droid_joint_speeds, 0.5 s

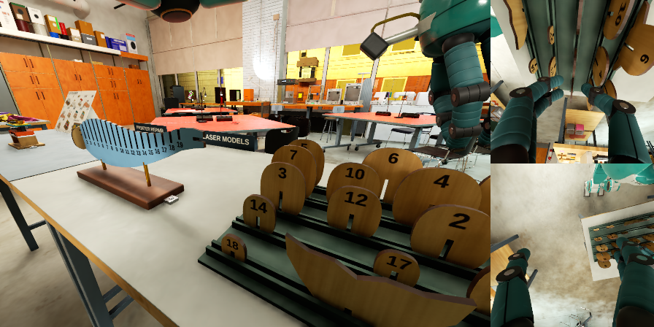R joints 19 147 19 88 -30 109 111, 292 -329 1332, 0 0 -100, 0 100 0, 126, tips 0 -75 146, 12 74 147, -12 74 147. L joints 97 45 -66 91 -80 81 80, 488 13 1030, 2 -29 -96, 98 22 -5, 26, tips 0 22 146, 12 -21 147, -12 -21 147. Torso joints 472. Base. Head 41 20. Camera 178 61 1065, 71 62 -34, 66 -75 0

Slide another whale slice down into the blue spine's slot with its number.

[0.00, 0.00, 0.00, 0.00, 0.00, 0.00, 0.00, 0.00, 0.000, 0.000, 0.000, 0.000, 0.000, 0.000, 0.000, 0.000, 0.000, -0.12, -0.14, -0.09, -0.08, -0.13, -0.14, -0.05, 0.79, 0.000, 0.000, 0.000, 0.000, 0.000, 0.000, 0.000, 0.000, 0.000, 0.000, 0.000, 0.000, 0.000, 0.00, 0.00]
